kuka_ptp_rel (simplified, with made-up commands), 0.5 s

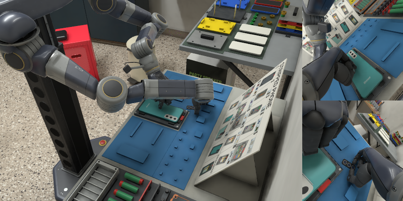R joints -11 70 -72 25 104 -71 -83, 538 124 -4, -1 3 -100, -32 95 3, 7, tips 18 31 106, 18 62 108, 7 43 71, -10 40 63, -21 39 57. L joints 49 51 -101 118 21 -69 55, 416 42 34, 4 -12 -99, -94 33 -8, 0, tips 21 -44 81, 17 -46 124, 6 -44 74, -10 -40 66, -22 -39 60. Torso joints 587. Base. Camera 798 -706 834, -36 64 -67, 89 46 -5

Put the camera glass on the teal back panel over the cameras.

R: PTP_REL {A1 1.51, A2 0.32, A3 -0.27, A4 3.23, A5 -0.74, A6 0.18, A7 2.83}
R: GRIP(0.0)
R: SET_middle({middle_x 0.0, middle_y 0.1, middle_z -4.4})
R: SET_ring({ring_x 0.1, ring_y 0.4, ring_z -4.2})
R: SET_little({little_x -0.4, little_y 0.3, little_z -2.3})
L: PTP_REL {A1 0.49, A2 1.36, A3 0.79, A4 0.93, A5 2.41, A6 0.62, A7 -1.81}
